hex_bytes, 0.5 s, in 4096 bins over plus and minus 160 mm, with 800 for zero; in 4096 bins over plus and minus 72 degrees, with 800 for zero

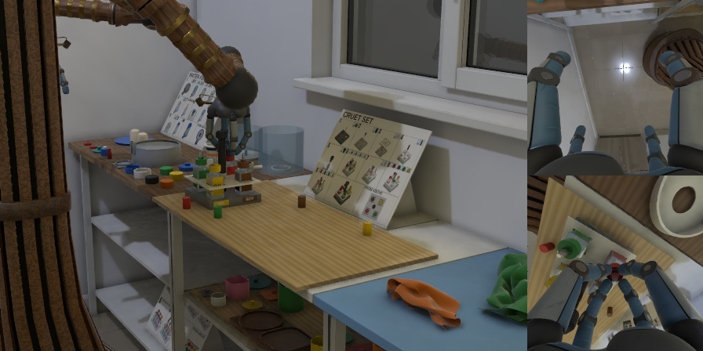R -109 546 2413, 0 100 0, 96 0 27, 24, tips 0 -22 179, 22 0 179, 0 22 179, -22 1 179. L -772 389 2687, 0 100 0, 94 0 -33, 195, tips 0 110 179, 110 0 179, 0 -110 179, -110 0 179. Base. Camera 698, 0 25 97, 100 0 0

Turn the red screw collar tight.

80D80979D7FA805523E0B800800800800800800800800800800800800800800800800800800000800800800800800800800800800800800800800800800
